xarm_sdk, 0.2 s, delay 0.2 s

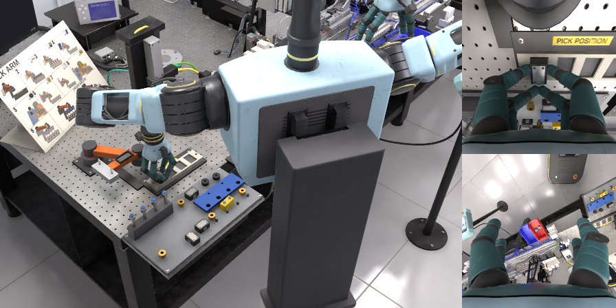R 290 -347 496, 0 0 -100, 0 100 0, 112, tips 19 -66 131, 19 66 131, -19 66 131, -19 -66 131. L 436 257 40, -10 -3 -99, 49 -87 -2, 20, tips 19 17 130, 19 -18 131, -19 -6 126, -19 6 126. Base. Camera -758 396 1180, 71 -22 -67, -30 -95 0
right.set_servo_cartesian([290.2, -347.4, 496.1, 179.9, -0.1, -180.0])
right.set_gripper_position(850)
right.move_thumb(18.6, -65.8, 131.2)
right.move_index(18.6, 65.7, 131.2)
right.move_middle(-18.6, 65.7, 131.2)
right.move_ring(-18.6, -65.7, 131.2)
left.set_servo_cartesian([435.7, 256.7, 40.2, -179.1, 5.8, 29.1])
left.set_gripper_position(150)
left.move_thumb(18.6, 17.4, 130.2)
left.move_index(18.6, -18.5, 130.8)
left.move_middle(-18.6, -5.6, 126.3)
left.move_ring(-18.6, 5.5, 126.3)
base.move(0.0, 0.0, 0.0)

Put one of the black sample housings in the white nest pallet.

right.set_servo_cartesian([289.9, -347.4, 496.2, 179.9, -0.2, -180.0])
left.set_servo_cartesian([435.6, 256.7, 31.9, -179.0, 5.7, 29.2])
left.set_gripper_position(36)
left.move_thumb(18.6, -0.1, 123.5)
left.move_index(18.6, 7.3, 118.9)
left.move_middle(-18.6, 5.9, 120.1)
left.move_ring(-18.6, -5.4, 120.1)
base.move(0.1, 0.0, 0.0)
